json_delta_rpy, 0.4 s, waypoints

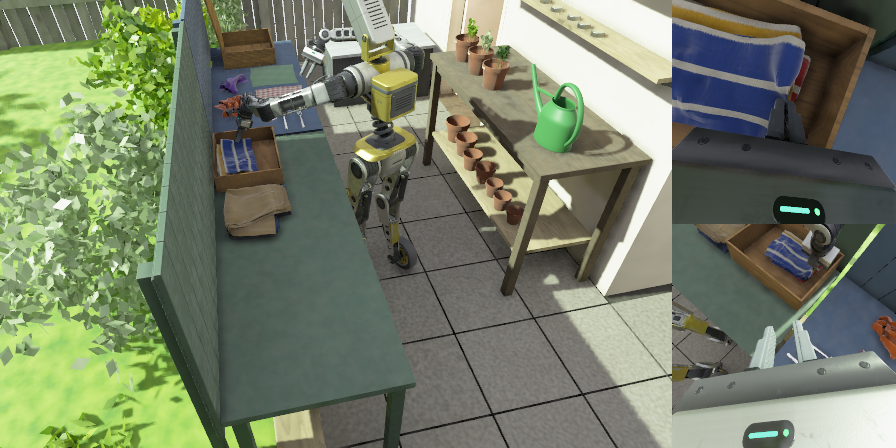R 477 79 1107, -12 71 -70, 89 39 24, 25. L 529 467 873, 8 43 -90, 94 -34 -7, 3. Base. Camera -1401 1300 2112, 60 -44 -66, -61 -79 -3

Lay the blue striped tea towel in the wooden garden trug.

{"left": {"position": {"x": 9.0, "y": -4.7, "z": -0.3}, "rotation": {"roll": 2.2, "pitch": 4.8, "yaw": 0.4}, "grip": 0.00}}
